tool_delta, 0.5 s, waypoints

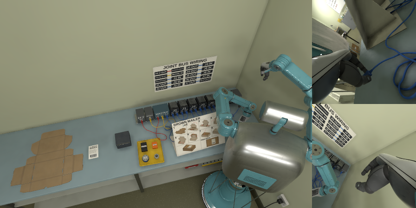R 638 883 916, 16 99 0, -1 0 100, 14, tips 15 26 124, 15 67 126, 7 43 74. L 625 1426 863, 13 98 -12, 68 0 73, 3, tips 15 -34 124, 16 -59 125, 7 -44 64. Base. Camera 1492, -4 78 63, 100 5 0

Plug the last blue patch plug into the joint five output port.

R500500500500500500501t500500500i500500500m500500499 L502554480489503433497t502482494i503517493m500500499 B500500500
